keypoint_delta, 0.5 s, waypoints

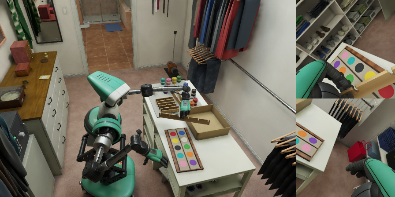R 42 1009 735, 0 100 0, 100 0 5, 96, tips 15 -12 123, 21 106 124, 4 106 125, -13 107 122, -28 104 102. L 266 1104 1234, -1 100 -5, 14 5 99, 0, tips 15 -38 125, 24 -53 126, 7 -55 125, -10 -43 55, -22 -42 51. Base. Camera 1293, 0 60 80, 100 0 0

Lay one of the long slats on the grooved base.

R500499501499501500499501500 L500500501499499496500499505t505484494i497511496m499508497r500500500l500500500 B484444462
